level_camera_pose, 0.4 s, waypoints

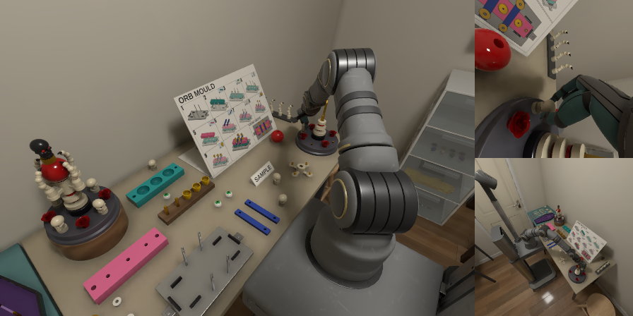R 285 535 861, 31 95 9, -19 -3 98, 11, tips 13 23 104, 13 55 105, 6 38 53. Base. Camera 1400, 0 64 77, 100 0 0
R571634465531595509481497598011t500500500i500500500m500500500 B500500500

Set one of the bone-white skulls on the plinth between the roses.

R571634465531595509481497598017t500494500i500506500
